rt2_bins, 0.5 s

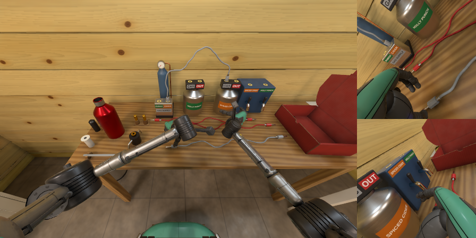R 661 -306 83, 92 10 -38, 11 -99 0, 96, tips 15 -12 123, 24 106 124, 6 106 125, -10 40 66, -21 39 59. L 470 20 68, -2 23 -97, -99 -10 -1, 46, tips 15 -17 124, 24 -77 125, 6 -77 125, -10 -40 66, -22 -40 59. Base. Head 0 38. Camera 130 0 525, 72 0 -69, 0 -100 0

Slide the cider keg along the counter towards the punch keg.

0 146 126 115 128 128 128 0 128 128 128 128 128 128 128 128 128 128 128 128 128 128 128 128 128 128 128 128 128 133 128 128 128 128 128 128 128 128 128 128 128 128 128 128 128 128 128 128 128 128
